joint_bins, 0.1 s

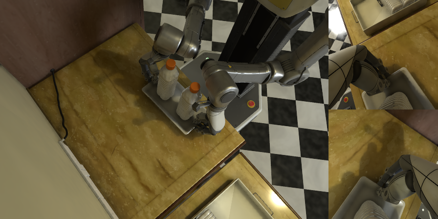R joints 1 0 -37 112 -15 -109 119, 450 -81 797, 14 46 -88, 15 -88 -44, 0, tips 17 43 133, 25 59 135, 6 58 134, -11 57 131. L joints -5 0 -27 118 -17 -108 115, 433 161 796, 20 -44 -88, -2 -90 44, 0, tips 17 -41 133, 27 -57 135, 6 -56 134, -11 -55 132. Torso joints 797. Camera 740 284 1736, -25 -24 -94, -77 63 4

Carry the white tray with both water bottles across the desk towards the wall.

134 128 130 123 131 127 129 0 128 128 128 128 128 128 128 128 128 128 128 128 134 128 131 123 131 127 128 0 128 128 128 128 128 128 128 128 128 128 128 128 128
